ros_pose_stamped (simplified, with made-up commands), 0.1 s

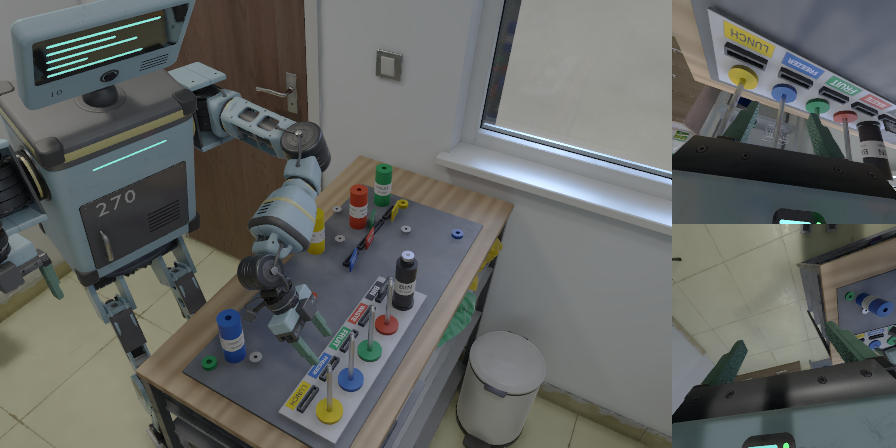R 375 -333 358, 9 1 -100, -17 99 0, 110. L 611 93 113, 51 24 -82, -46 89 -2, 67. Base. Camera 1141 -373 1025, -55 54 -64, 70 72 0
right_pose: {position: {x: 0.3749, y: -0.3325, z: 0.3577}, orientation: {x: -0.086, y: 0.995, z: 0.002, w: 0.047}}
right_gripper: {position: 0.1100}
left_pose: {position: {x: 0.6114, y: 0.0932, z: 0.1129}, orientation: {x: -0.228, y: 0.927, z: 0.058, w: 0.291}}
left_gripper: {position: 0.0675}
base: {forward: 0.0000, left: 0.0000, turn_left: 0.000}

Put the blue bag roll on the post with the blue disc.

right_pose: {position: {x: 0.3748, y: -0.3326, z: 0.3581}, orientation: {x: -0.086, y: 0.995, z: 0.002, w: 0.047}}
left_pose: {position: {x: 0.5682, y: 0.0681, z: 0.1296}, orientation: {x: -0.283, y: 0.920, z: 0.067, w: 0.263}}
